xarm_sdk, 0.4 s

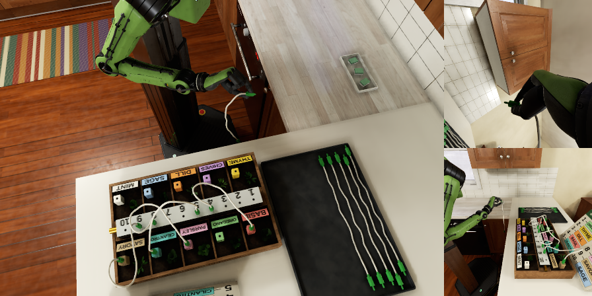R 373 -166 1168, 95 -14 -28, 31 45 84, 1, tips 16 35 124, 16 57 125, 7 45 63, -10 43 56. Base. Camera 571 -697 1934, -21 37 -90, 89 45 -2
arm.set_servo_cartesian([372.8, -165.8, 1168.3, 108.2, 28.0, 90.3])
arm.set_gripper_position(8)
arm.move_thumb(15.7, 35.1, 124.0)
arm.move_index(16.2, 57.4, 125.3)
arm.move_middle(6.6, 44.6, 62.8)
arm.move_ring(-10.1, 42.9, 55.8)
base.move(0.0, 0.0, 0.0)

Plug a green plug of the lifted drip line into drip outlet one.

arm.set_servo_cartesian([373.4, -165.7, 1168.2, 108.3, 28.0, 90.2])
arm.set_gripper_position(0)
arm.move_thumb(17.3, 53.2, 117.2)
arm.move_index(19.0, 40.9, 118.7)
arm.move_middle(6.6, 44.6, 62.6)
arm.move_ring(-10.1, 43.4, 55.8)
base.move(0.0, 0.0, 0.1)
